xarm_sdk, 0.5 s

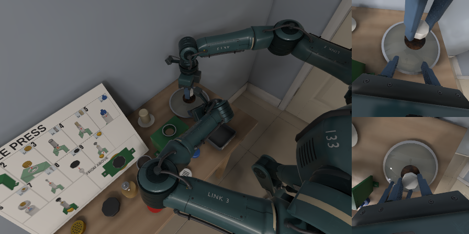R 569 6 849, 0 1 -100, 42 -91 -1, 37. L 505 27 807, 65 -21 -73, -30 -95 1, 60. Base. Camera 200 394 1446, 44 -36 -82, -71 -70 -8
right.set_servo_cartesian([569.0, 6.1, 849.3, -179.6, -0.1, 25.1])
right.set_gripper_position(285)
left.set_servo_cartesian([505.4, 26.8, 806.5, 179.3, -43.2, -17.1])
left.set_gripper_position(465)
base.move(0.0, 0.0, 0.0)

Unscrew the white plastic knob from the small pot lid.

right.set_servo_cartesian([569.1, 6.2, 849.4, -180.1, 0.1, 28.2])
right.set_gripper_position(393)
left.set_servo_cartesian([504.8, 27.3, 798.9, 179.7, -42.3, -17.4])
left.set_gripper_position(467)
base.move(-0.2, -0.1, 0.0)
